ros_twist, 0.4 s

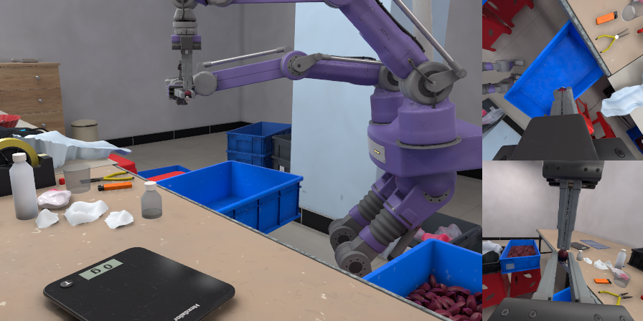R 600 160 206, -35 94 0, 94 35 1, 19. L 598 166 235, 0 0 -100, 97 23 0, 0. Camera 355 1376 333, 7 -96 -25, -100 -7 0

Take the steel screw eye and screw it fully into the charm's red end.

right_twist: {linear: {x: 0.000, y: 0.000, z: 0.000}, angular: {x: 0.00, y: 0.00, z: 0.00}}
right_gripper: {position: 0.009}
left_twist: {linear: {x: -0.002, y: 0.002, z: -0.001}, angular: {x: 0.01, y: -0.01, z: -2.19}}
left_gripper: {position: 0.000}
